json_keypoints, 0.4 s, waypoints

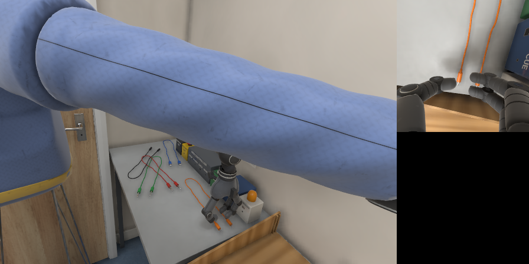R 582 -305 44, 0 0 -100, 100 -9 0, 24, tips 0 -24 159, 15 23 160, -15 23 160. Base. Camera 103 -672 612, 62 69 -37, 76 -64 9
{"arm": {"points": [582.3, -305.5, 164.3, 559.9, -303.3, 44.3, 604.0, -307.1, 44.2], "thumb": [0.0, -24.2, 158.6], "index": [15.2, 22.5, 160.3], "middle": [-15.2, 22.5, 160.3]}, "base": [0.0, 0.0, 0.000]}

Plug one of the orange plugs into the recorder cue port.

{"arm": {"points": [568.6, -299.4, 125.9, 558.1, -297.5, 4.9, 595.8, -303.3, 7.6], "thumb": [0.0, -19.7, 157.5], "index": [15.2, 19.4, 159.1], "middle": [-15.2, 19.4, 159.1]}}
